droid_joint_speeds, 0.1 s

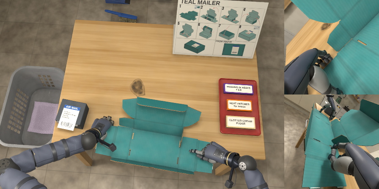R joints -16 52 0 118 87 -54 -51, 384 -244 763, 13 22 -97, 46 85 26, 0, tips 33 78 94, 29 110 121, 5 41 64, -10 37 59, -22 37 55. L joints 67 61 -99 119 32 -48 61, 476 206 754, 0 0 -100, -95 32 0, 86, tips 13 7 123, 21 -94 125, 4 -93 125, -12 -89 122, -27 -88 110. Torso joints 627. Base. Camera 95 11 2124, 39 3 -92, 5 -100 -1

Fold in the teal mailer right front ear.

[-1.02, 0.08, 0.82, 0.02, 0.72, -0.27, -1.05, 1.00, 0.000, 0.000, 0.000, 0.000, 0.000, 0.000, 0.000, 0.000, 0.000, 0.000, 0.000, 0.000, 0.000, 0.000, 0.000, 0.00, 0.00, 0.00, -0.01, 0.01, 0.01, -0.01, 0.26, 0.000, 0.000, 0.000, 0.000, 0.000, 0.000, 0.000, 0.000, 0.000, 0.000, 0.000, 0.000, 0.000, 0.000, 0.000, 0.000, 0.000, 0.000, 0.00]
